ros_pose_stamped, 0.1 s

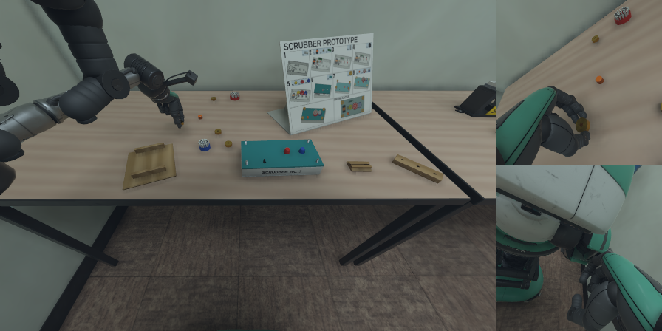R 318 106 314, -1 0 -100, -91 41 1, 10, tips 18 29 106, 17 65 108, 6 43 74, -10 40 66, -22 39 60. L 775 250 48, -1 -1 -100, -97 -23 1, 18, tips 15 -30 124, 24 -64 125, 7 -63 125, -10 -40 61, -21 -40 55. Base. Head 0 26. Camera 244 0 371, 69 0 -72, 0 -100 0
right_pose: {position: {x: 0.3180, y: 0.1061, z: 0.3142}, orientation: {x: 0.542, y: -0.840, z: -0.003, w: 0.003}}
right_gripper: {position: 0.0100}
right_thumb: {thumb_x: 0.0177, thumb_y: 0.0291, thumb_z: 0.1064}
right_index: {index_x: 0.0174, index_y: 0.0650, index_z: 0.1079}
right_middle: {middle_x: 0.0065, middle_y: 0.0431, middle_z: 0.0738}
right_ring: {ring_x: -0.0097, ring_y: 0.0402, ring_z: 0.0657}
right_little: {little_x: -0.0217, little_y: 0.0387, little_z: 0.0595}
left_pose: {position: {x: 0.7749, y: 0.2505, z: 0.0478}, orientation: {x: 0.783, y: -0.622, z: 0.000, w: 0.004}}
left_gripper: {position: 0.0183}
left_thumb: {thumb_x: 0.0151, thumb_y: -0.0302, thumb_z: 0.1237}
left_index: {index_x: 0.0235, index_y: -0.0639, index_z: 0.1254}
left_middle: {middle_x: 0.0066, middle_y: -0.0630, middle_z: 0.1252}
left_ring: {ring_x: -0.0095, ring_y: -0.0402, ring_z: 0.0609}
left_little: {little_x: -0.0207, little_y: -0.0399, little_z: 0.0549}
base: {forward: 0.0000, left: 0.0000, turn_left: 0.000}
head: {pan: 0.000, tilt: 0.448}

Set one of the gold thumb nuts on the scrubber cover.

right_pose: {position: {x: 0.3178, y: 0.1059, z: 0.3141}, orientation: {x: 0.542, y: -0.840, z: -0.003, w: 0.003}}
right_thumb: {thumb_x: 0.0176, thumb_y: 0.0295, thumb_z: 0.1064}
right_index: {index_x: 0.0173, index_y: 0.0648, index_z: 0.1078}
right_middle: {middle_x: 0.0064, middle_y: 0.0432, middle_z: 0.0734}
right_ring: {ring_x: -0.0100, ring_y: 0.0407, ring_z: 0.0656}
right_little: {little_x: -0.0215, little_y: 0.0387, little_z: 0.0595}
left_pose: {position: {x: 0.7450, y: 0.2151, z: 0.0792}, orientation: {x: 0.793, y: -0.610, z: -0.002, w: 0.003}}
left_gripper: {position: 0.0031}
left_thumb: {thumb_x: 0.0160, thumb_y: -0.0397, thumb_z: 0.1215}
left_index: {index_x: 0.0227, index_y: -0.0586, index_z: 0.1241}
left_middle: {middle_x: 0.0056, middle_y: -0.0580, middle_z: 0.1232}
left_ring: {ring_x: -0.0096, ring_y: -0.0402, ring_z: 0.0588}
left_little: {little_x: -0.0207, little_y: -0.0396, little_z: 0.0537}
base: {forward: -0.0001, left: 0.0000, turn_left: 0.000}
